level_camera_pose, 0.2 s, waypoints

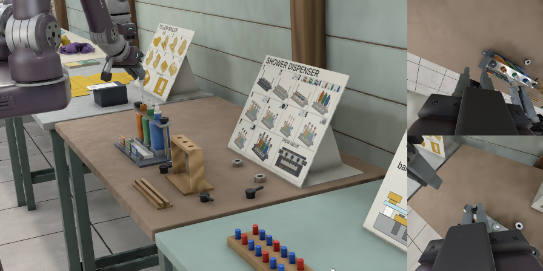R -227 383 2041, 30 67 68, 91 1 -41, 12. L -281 363 2166, 0 100 0, 65 0 -76, 28. Base. Camera 615, -2 28 96, 100 7 0
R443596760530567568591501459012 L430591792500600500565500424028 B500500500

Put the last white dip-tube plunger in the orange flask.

R443605760530567568591501459000
